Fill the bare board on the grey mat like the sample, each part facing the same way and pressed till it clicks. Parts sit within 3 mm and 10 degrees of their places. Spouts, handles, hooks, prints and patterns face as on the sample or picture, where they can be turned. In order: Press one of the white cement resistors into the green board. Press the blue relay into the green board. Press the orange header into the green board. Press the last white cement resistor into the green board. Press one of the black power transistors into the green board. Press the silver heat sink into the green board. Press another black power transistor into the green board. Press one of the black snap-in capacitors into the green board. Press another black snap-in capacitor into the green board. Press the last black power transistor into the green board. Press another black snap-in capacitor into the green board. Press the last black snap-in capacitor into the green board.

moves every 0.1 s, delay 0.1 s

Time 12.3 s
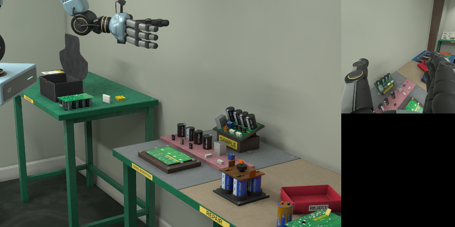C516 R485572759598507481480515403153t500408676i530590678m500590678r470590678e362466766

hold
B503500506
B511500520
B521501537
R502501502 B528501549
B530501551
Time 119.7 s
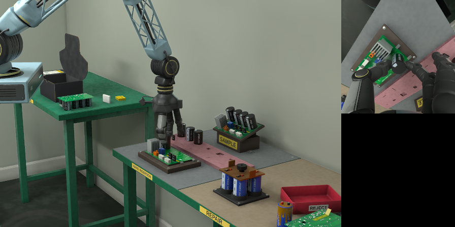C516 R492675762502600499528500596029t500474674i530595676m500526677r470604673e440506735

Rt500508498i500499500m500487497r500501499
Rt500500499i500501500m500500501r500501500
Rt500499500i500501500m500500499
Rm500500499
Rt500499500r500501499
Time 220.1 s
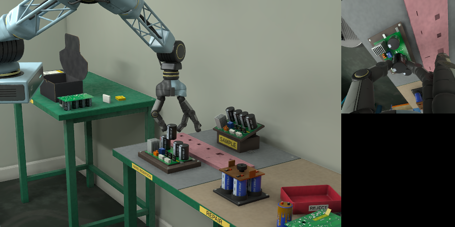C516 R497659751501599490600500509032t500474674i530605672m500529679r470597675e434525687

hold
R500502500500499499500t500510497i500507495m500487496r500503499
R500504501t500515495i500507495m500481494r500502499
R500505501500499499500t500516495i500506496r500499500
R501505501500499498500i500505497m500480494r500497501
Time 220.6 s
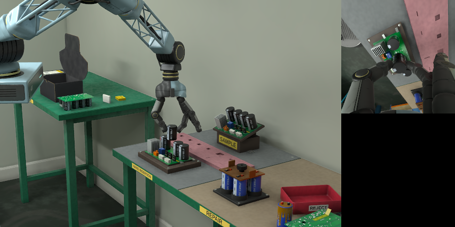C516 R497661752502599490599499511031t500475674i530604673m500529679r470598675e435525688

R500507500t500515495r500497501
R500509500i500503498r500498501
R500512500500499500500
R500514500
R500514500500500500500
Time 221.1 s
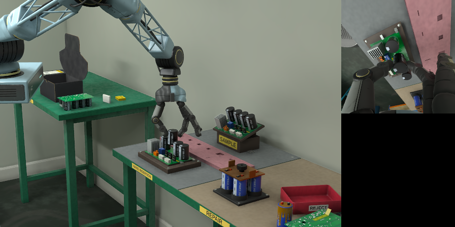C516 R498665752503599490599498512030t500476674i530607671m500530679r470595676e436527688

R500512499i500499500
R500509499
R500506500i500498501
R500505500i500495503
R501504500
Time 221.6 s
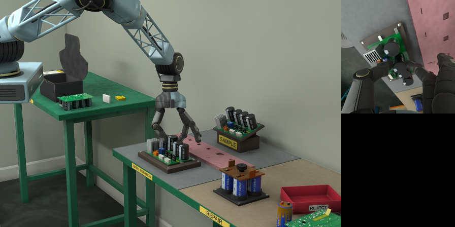C516 R498671752503599490599498512030t500477674i530605672m500530679r470595676e439531688

R500503500
R500502500
R500503500
R500505499
R500506499t500517493i500499500m500474492
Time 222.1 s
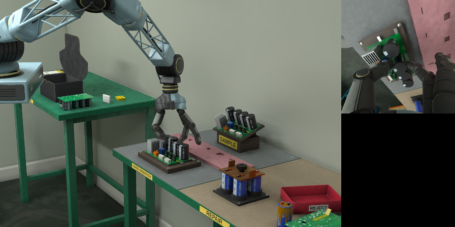C516 R498672752504599490599498512030t500477674i530601674m500530679r470595676e439532688

R500507500t500520491m500470489
R499508500t500523490i500499500m500465487
R499509499t500524489i500497501m500460484
R499510499t500526487i500496502m500455480
R499511499t500526487i500496502m500452478
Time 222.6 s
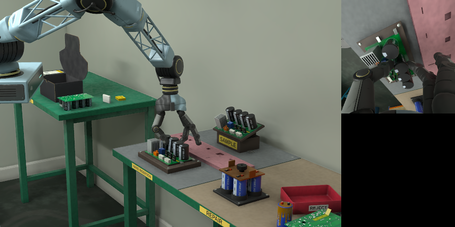C516 R498673752504599490599497512029t500480672i530598675m500531679r470595676e440532688

Rt500522491i500497501m500448474
hold
hold
hold
R499506499t500524490m500450475
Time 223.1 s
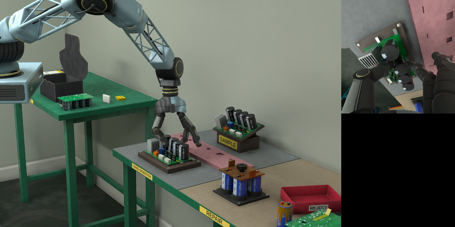C516 R498675752504599490599497512029t500479673i530595676m500530679r470595676e440533688

R499507499
hold
hold
R499506499
R499507499
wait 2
R499508499
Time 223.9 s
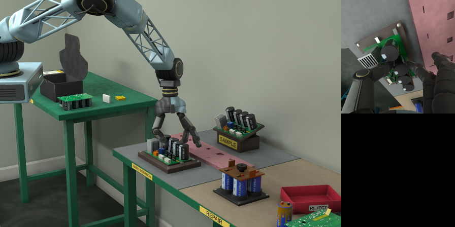C516 R498675752504599490599497512029t500478673i530595676m500530678r470595676e440534688

R499509499
hold
hold
hold
R499503499
R499499499t500519492m500462484
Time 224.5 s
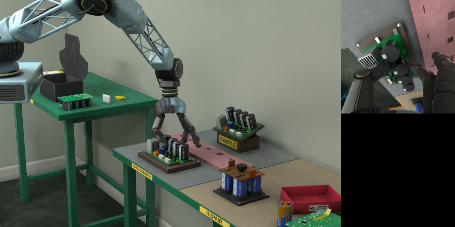C516 R498675752504599490599497511029t500477673i530595676m500529678r470595676e440534688

R499498500t500507498m500486497
R499498500t500500499m500500501
Rm500501500
Rt500500499
Rt500499500m500499499
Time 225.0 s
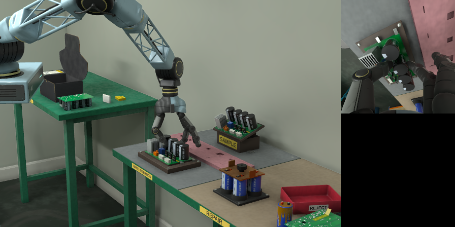C516 R498675751504599490599498512034t500475674i530595676m500533679r470595676e440533688

Rt500497500m500501499
Rt500497500
hold
Rt500499500
hold
R500499500
hold
R500498500
R500497500t500496501i500514493m500499500r500514493
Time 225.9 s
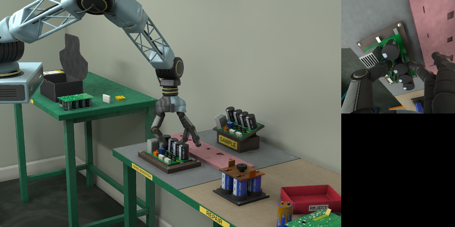C516 R498674751503599490599498512038t500472674i530595676m500534678r470595676e440533688

R500492500
R500487500t500495501i500518489r500518489
R499481501t500497501i500512492m500499500r500512492
R498475502t500496501i500510493m500501500r500509493
R496469505t500493501i500508494m500505500r500508494
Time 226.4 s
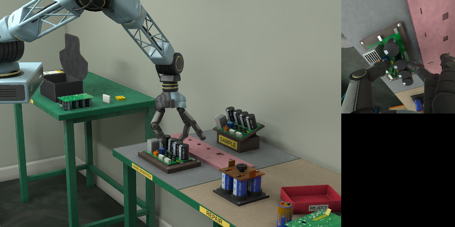C516 R498669752504599490599498512042t500468675i530613666m500533678r470614666e438530688

R494467507t500490501i500507494m500508500r500507494
R493470508t500488501i500506495m500510500r500506495
R493476507t500487500m500511500
R494489507t500487500m500511500r500502498
R496501505t500489500m500510500
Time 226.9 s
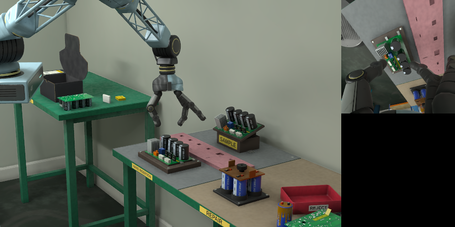C516 R494653755504599490599497512068t500454676i530624657m500545678r470623658e432519689

R498505503
R500503500
Rr500501500
R500501500
hold
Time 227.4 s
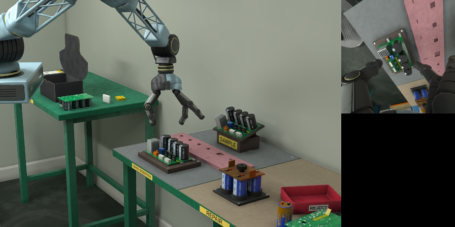C516 R494654756503599490599498512084t500446676i530624657m500553678r470625656e432519690

R500500500
hold
hold
hold
hold
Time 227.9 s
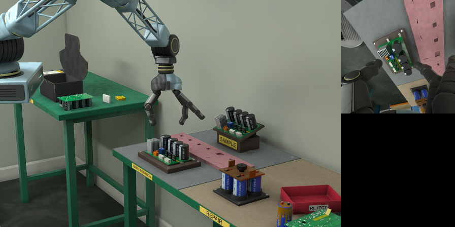C516 R494655756503599490599498512084t500445676i530624657m500553678r470625657e432520690

hold
hold
hold
hold
hold
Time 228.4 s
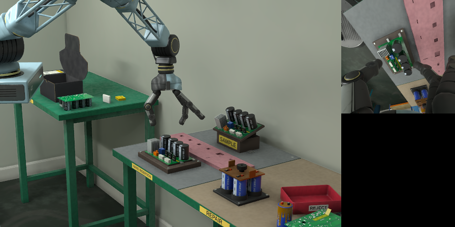C516 R494655756503599490599498512084t500445676i530624657m500553678r470625657e432520690

done
